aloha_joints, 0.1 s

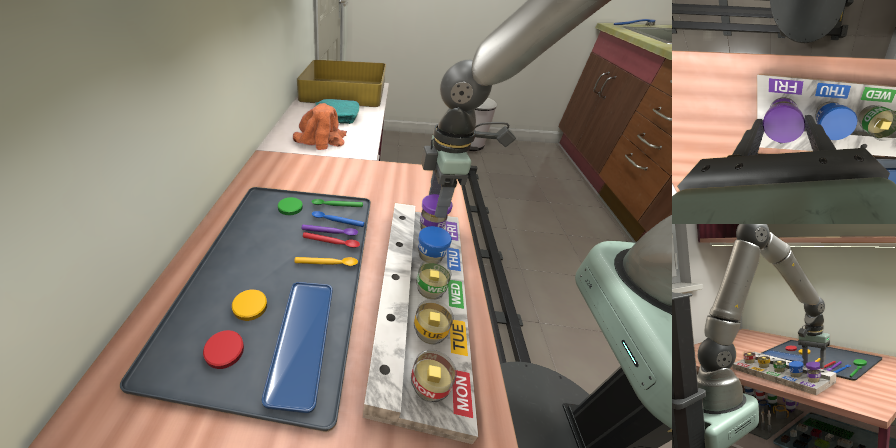R joints 23 17 4 125 -1 39 -23, 416 -134 99, 0 0 -100, -9 100 0, 59. Torso joints 475. Base. Camera 549 442 491, 10 -77 -63, -99 -13 1
[0.398, 0.289, 0.062, 2.176, -0.025, 0.679, -0.405, 0.53, 0.475, 0.000, 0.000, 0.000]

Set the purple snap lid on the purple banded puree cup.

[0.397, 0.297, 0.061, 2.178, -0.025, 0.668, -0.404, 0.50, 0.475, 0.000, 0.000, 0.000]
